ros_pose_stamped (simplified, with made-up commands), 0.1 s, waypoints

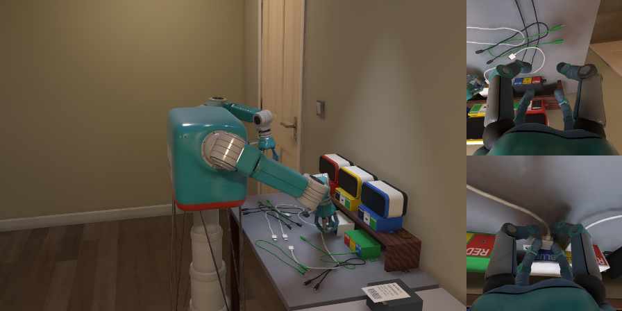R 498 -26 26, 22 2 -97, 58 80 15, 30, tips 0 -20 121, 22 0 123, 0 23 124, -12 0 122. L 349 329 219, 15 -1 -99, -61 78 -10, 55, tips 0 34 123, 34 0 123, 0 -34 123, -34 0 123. Base. Camera -229 -1583 816, 20 94 -27, 98 -21 -1
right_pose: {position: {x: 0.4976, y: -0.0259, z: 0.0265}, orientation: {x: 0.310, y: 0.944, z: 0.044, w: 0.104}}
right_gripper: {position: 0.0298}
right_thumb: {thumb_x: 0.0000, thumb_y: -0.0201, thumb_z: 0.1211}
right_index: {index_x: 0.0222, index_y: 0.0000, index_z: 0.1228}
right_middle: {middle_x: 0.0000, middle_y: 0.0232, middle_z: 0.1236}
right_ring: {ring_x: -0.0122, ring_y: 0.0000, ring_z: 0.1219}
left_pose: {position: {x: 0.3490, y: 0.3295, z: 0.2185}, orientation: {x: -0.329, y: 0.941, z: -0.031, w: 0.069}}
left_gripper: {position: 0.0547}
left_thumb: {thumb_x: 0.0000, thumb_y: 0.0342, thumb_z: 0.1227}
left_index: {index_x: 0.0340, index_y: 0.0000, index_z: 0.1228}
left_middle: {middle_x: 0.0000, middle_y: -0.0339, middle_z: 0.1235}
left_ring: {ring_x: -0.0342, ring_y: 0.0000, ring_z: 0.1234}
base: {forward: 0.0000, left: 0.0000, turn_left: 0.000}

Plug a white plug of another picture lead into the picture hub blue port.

right_pose: {position: {x: 0.5000, y: -0.0252, z: 0.0293}, orientation: {x: 0.315, y: 0.941, z: 0.049, w: 0.116}}
right_gripper: {position: 0.0148}
right_thumb: {thumb_x: 0.0000, thumb_y: -0.0209, thumb_z: 0.1210}
right_index: {index_x: 0.0220, index_y: 0.0000, index_z: 0.1228}
right_middle: {middle_x: 0.0000, middle_y: -0.0240, middle_z: 0.0823}
right_ring: {ring_x: 0.0268, ring_y: 0.0000, ring_z: 0.0815}
left_pose: {position: {x: 0.3520, y: 0.3302, z: 0.2171}, orientation: {x: -0.329, y: 0.942, z: -0.031, w: 0.067}}
left_gripper: {position: 0.0543}
left_thumb: {thumb_x: 0.0000, thumb_y: 0.0351, thumb_z: 0.1225}
left_index: {index_x: 0.0345, index_y: 0.0000, index_z: 0.1228}
left_middle: {middle_x: 0.0000, middle_y: -0.0344, middle_z: 0.1234}
left_ring: {ring_x: -0.0342, ring_y: 0.0000, ring_z: 0.1233}
base: {forward: 0.0004, left: 0.0000, turn_left: 0.001}
